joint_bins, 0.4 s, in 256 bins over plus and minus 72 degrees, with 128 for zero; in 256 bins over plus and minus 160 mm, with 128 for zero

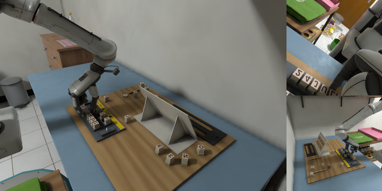R joints 11 26 99 -43 112 135, 463 -126 52, -1 0 -100, -100 1 1, 6, tips 22 46 176, 23 83 178, 9 65 89, -14 60 80, -31 60 72. Torso joints 424. Base. Camera 295 -806 511, 51 71 -49, 81 -58 0

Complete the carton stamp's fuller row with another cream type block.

128 128 128 128 127 128 0 128 126 128 128 129 128 128 128 128 128 129 127 128 128 128 128 128 128 128
